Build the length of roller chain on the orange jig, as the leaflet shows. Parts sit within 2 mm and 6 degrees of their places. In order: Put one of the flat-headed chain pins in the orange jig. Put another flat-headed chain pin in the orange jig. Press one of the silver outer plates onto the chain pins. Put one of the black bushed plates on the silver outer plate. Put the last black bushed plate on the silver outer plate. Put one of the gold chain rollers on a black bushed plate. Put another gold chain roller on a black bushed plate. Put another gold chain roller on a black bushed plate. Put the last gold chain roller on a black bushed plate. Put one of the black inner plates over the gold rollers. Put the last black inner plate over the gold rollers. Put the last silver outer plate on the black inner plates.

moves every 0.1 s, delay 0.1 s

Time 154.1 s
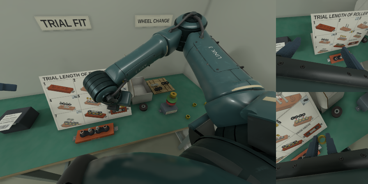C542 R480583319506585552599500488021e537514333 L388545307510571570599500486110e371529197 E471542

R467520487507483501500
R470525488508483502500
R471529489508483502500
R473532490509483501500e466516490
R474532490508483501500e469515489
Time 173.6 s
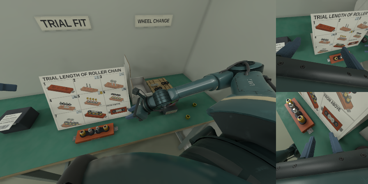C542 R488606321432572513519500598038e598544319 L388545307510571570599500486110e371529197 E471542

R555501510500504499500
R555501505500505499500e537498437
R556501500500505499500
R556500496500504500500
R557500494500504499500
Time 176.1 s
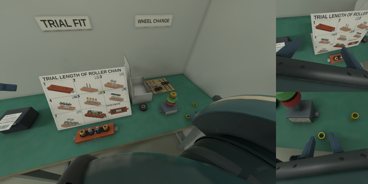C542 R578614326467574559587500549038e620512257 L388545307510571570599500486110e371528197 E471542

R493514507
R491520510
R492519510
R495515508
R498512504
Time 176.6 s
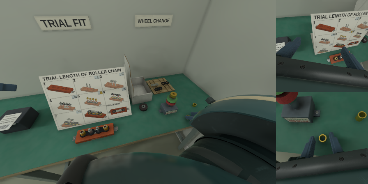C542 R574622330467574559587500549038e621517271 L388545307510571570599500486110e371528197 E471542

R499509502
hold
R500501500499500500500
hold
R501500500500500500462
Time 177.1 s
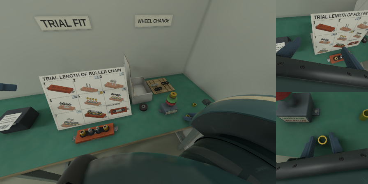C542 R574625331467574559587500549038e622519273 L388545307510571570599500486110e371528197 E471542

R500500500
hold
hold
hold
hold
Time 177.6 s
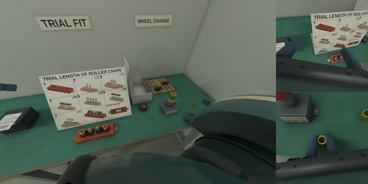C542 R574625331467574559587500549021e622519273 L388545307510571570599500486110e371528197 E471542

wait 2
R500485500
R500469500
R499456502501499501500
R498449506503497502500
R498445511506495504500
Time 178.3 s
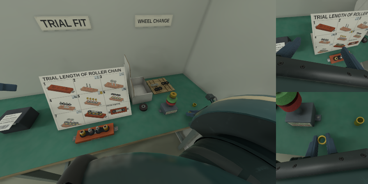C542 R574614331467574559587500549021e620510266 L388545307510571570599500486110e371528197 E471542

R496444512507494505500
R494445511508493506500
R489447511508492506500
R477456513508489507500
R464468514507487507500
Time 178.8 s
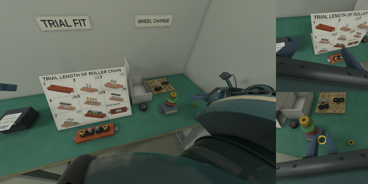C542 R571584337454563563581500559021e618513239 L388545307510571570599500486110e371528197 E471542

R452483515506485506500
R445494514505484505500
R443499512504484504500
R445501511502485501500
R449501511499488496500e495485561
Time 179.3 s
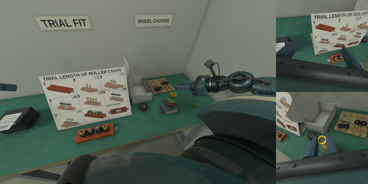C542 R546575344432551553562501579021e623522255 L388545307510571570599500486110e371528197 E471542

R453502511496491492500e488483562
R452503510494492490500e487501562
R449504512493492489500e487532566
R456513513495494490500
R467528511496495493500
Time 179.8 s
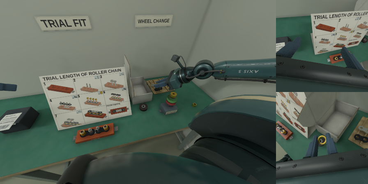C542 R520577349432565535545500589021e618523289 L388545307510571570599500486110e371528197 E471542

R479534506498497496500
R490532502
R498521500
R500509500
hold
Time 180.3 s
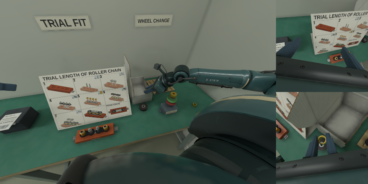C542 R510591352435571529541500591021e613542303 L388544307510571570599500486110e371528197 E471542

R500500500
hold
R498491499500499500500
R495477496
R490462494499498500500
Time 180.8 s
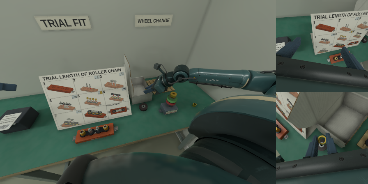C542 R509589351435571529541500591021e613542303 L388544307510571570599500486110e371528197 E471542

R487452492499497500500
R485447490500497500500
R483446488500497500500e483514521
R475454484500495500500e473519530
R465465478499493499500e460521539
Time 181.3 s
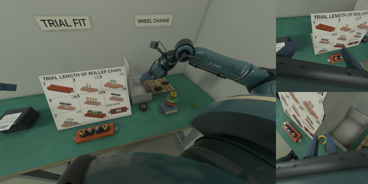C542 R502563346434571525536500593021e608546309 L388544307510571570599500486110e371528197 E471542

R457481473499491499500
R453494469500490499500
R452503467500489499500
R452506467500489500500
R451507468499490500500
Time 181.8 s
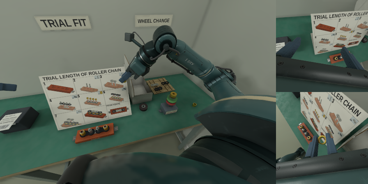C542 R479557330433573513519499598021e583555327 L388545307510571570599500486110e371528197 E471542

R451506467499490499500
R452506467500490499500
R452506467500489500500
R453506468499490500500
R455505469500490500500
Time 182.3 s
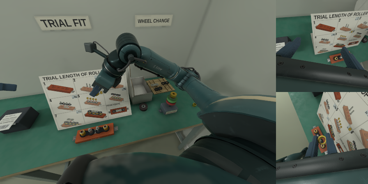C542 R453560312432574500499500600021e554559335 L388545307510571570599500486110e371528197 E471542

R462504474500492500500
R472503481500494500500
R484502489500496500500
R493501496
hold
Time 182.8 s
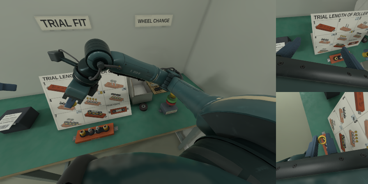C542 R438562302433574492488500599021e534559334 L388545307510571570599500486110e371528197 E471542

hold
R501500500
Re505490503
R500499500e510475507
Re514465509
Re514464507
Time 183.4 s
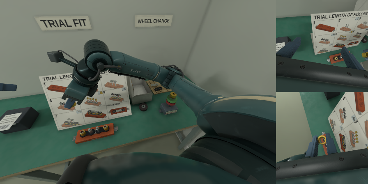C542 R437562301433574492488500599021e536554335 L388545307510571570599500486110e371528197 E471542

R500499500e514464505
R500498500e511463502 Le500498499
Re509462500
R500499500e508463498
R500499500499500501500e508464496
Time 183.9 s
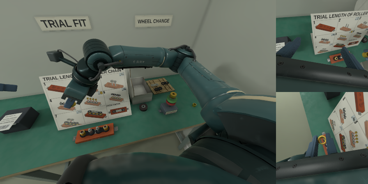C542 R438562301434574492488500599021e542535338 L388545307510571570599500486110e371528197 E471542

R500499500e506473496
Re502485497
hold
hold
R499513500
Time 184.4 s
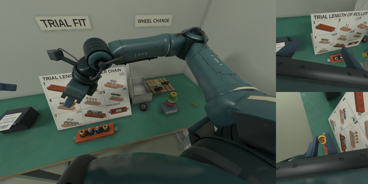C542 R438562302433574491488501599021e544523336 L388545307510571570599500486110e371528197 E471542

R499527500
R498540500
R498547500501500500500
R498552499
R498552499e493527501
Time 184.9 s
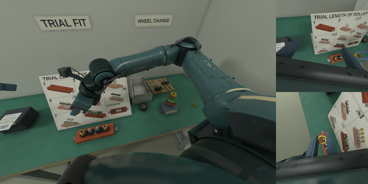C542 R437577302433574492488500599021e543531337 L388544307510571570599500486110e371528197 E471542

R498552500
R499549501
R499541501
R500529500
R500515500
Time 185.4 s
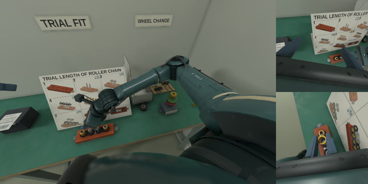C542 R436603301433574491488500599021e540547337 L388545307510571570599500486110e371528197 E471542

R500505500
hold
hold
R500506500e496500499
R500512500
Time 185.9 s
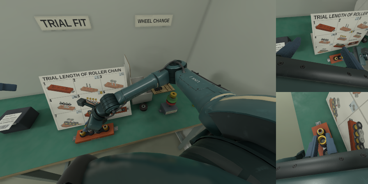C542 R436607301433574492488500599021e540550337 L388545307510571570599500486110e371528197 E471542

R500514500
R500511500
R500510500
R500510500
R500512500501501499500
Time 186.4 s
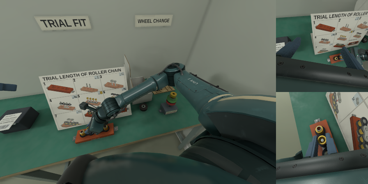C542 R436613301433574492488500599021e539553336 L388545307510571570599500486110e371528197 E471542

R501513500
R500508500500500500500
hold
hold
hold
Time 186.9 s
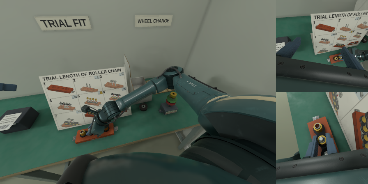C542 R435617301433574492488500599021e539556336 L388545307510571570599500486110e371528197 E471542

R501502500500500500510
R500502500500500500507
hold
R500499500
R500491500
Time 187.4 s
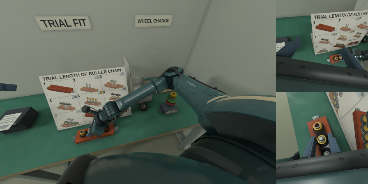C542 R436618301433574492488500599031e539557335 L388545307510571570599500486110e371528197 E471542

R500476500e501482504
R504463504500502500510e505474505
R512456510500505500505e516473505
R521455516500509500506e526474504
R528456520500511500500e533475502
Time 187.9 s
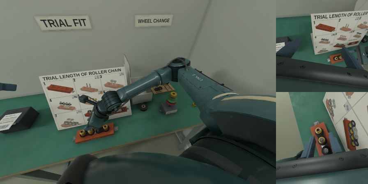C542 R439602304433574496493500600033e543548337 L388544307510571570599500486110e371528197 E471542

R530458523500512500500e536476500
R530459524500512500500e536475497
R531460525500512500500e536476494
R531461527500512501500
R533465530500511501500
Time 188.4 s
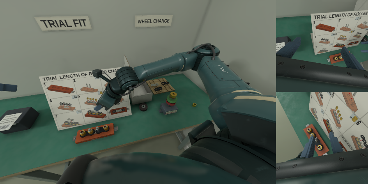C542 R455580317433574511515499599038e561535337 L388545307510571570599500486110e371528197 E471542

R535469532500510500500
R538475532500509500500
R542483531500508500500e543497479
R546490529500508500500
R549496527500507500500
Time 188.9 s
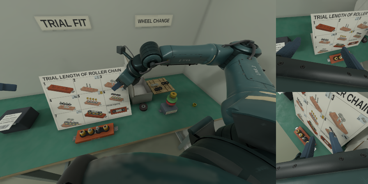C542 R475566334436573522532500595038e584530328 L388545307510571570599500486110e371528197 E471542

R550499526500507500500
R551500525500507499500
R552501521501506499500
R554501516501506500500
R555500510500507500500
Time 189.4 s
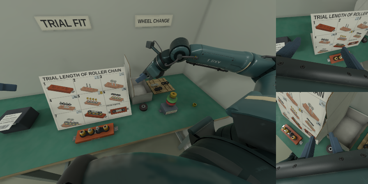C542 R502566347439573530544499590038e606536311 L388545307510571570599500486110e371528197 E471542

R556500506500507500500
R556500503500506500500e524514451
R556501500500506500500e519517452
R556500498500507500500e515516451
R556500495500508499500e510515453
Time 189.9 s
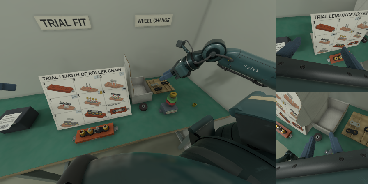C542 R532565349442572538554499584038e621542286 L388544307510571570599500486110e371528197 E471542

R555500491500508500500e506515452
R554501487500509500500e503516450
R553504486500510500500e500515449
R552513486500511500500e495514452
R547524490499512500500e493514456
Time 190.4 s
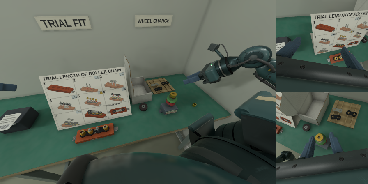C542 R561567344449572547567499574038e624552259 L388545307510571570599500486110e371528197 E471542

R539536495500513500500
R533544500500512499500
R531548504500512499500e493507479
R531548507500512500500e495505486
R531546509500511500500e500492494
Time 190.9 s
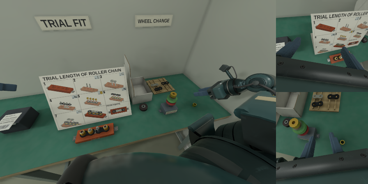C542 R581588344461572557582499557038e620557240 L388545307510571570599500486110e371528197 E471542

R531545510500511500500e505479502
R531544511500512500500e507477508
R527539509500511499500e506484511
R521530507500508499500e505487513
R514519504500505500500e504489511
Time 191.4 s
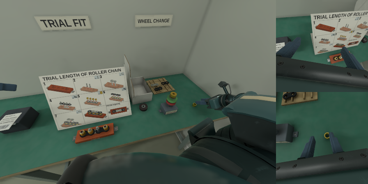C542 R596610349473572564592500540038e622550241 L388545307510571570599500486110e371528197 E471542

hold
R501502500
hold
hold
R496509509
R493518516
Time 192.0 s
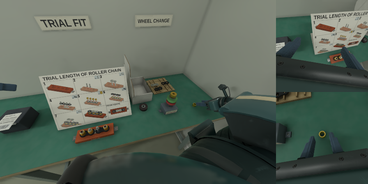C542 R599614350474572565593500537038e623547244 L388545307510571570599500486110e371528197 E471542

R493521515
R496517510
R498513505
R499510503e500505504
R499507501
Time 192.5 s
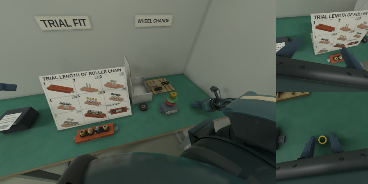C542 R596623356474572565593500537038e624549254 L388545307510571570599500486110e371528197 E471542

hold
hold
R500499500500501500462
hold
R500500500500500500500
